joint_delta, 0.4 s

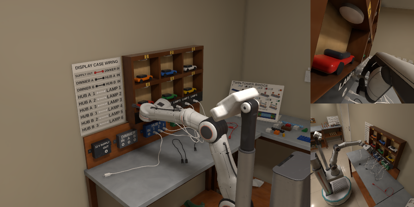R joints -4 15 83 -99 80 92, 745 -187 228, 47 -47 -75, 6 -83 55, 0, tips 25 52 154, 26 81 156, 9 64 89, -14 61 79, -31 59 72. Torso joints 290. Base. Camera -479 896 835, 73 -62 -31, -66 -75 -4

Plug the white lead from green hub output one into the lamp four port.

R501518478502500493500t503516492i503484491m500500499r500500499l501500500 B500500500
